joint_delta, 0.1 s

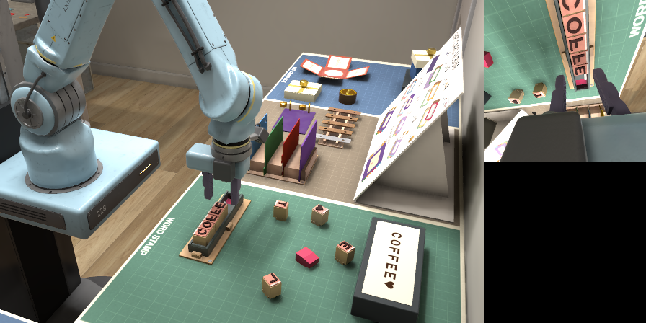R joints -1 27 -12 117 -2 43 61, 495 -67 68, 0 0 -100, -100 0 0, 39. Torso joints 462. Camera 761 -715 563, -31 80 -52, 93 36 0

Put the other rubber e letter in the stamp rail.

R492531486410487573520500
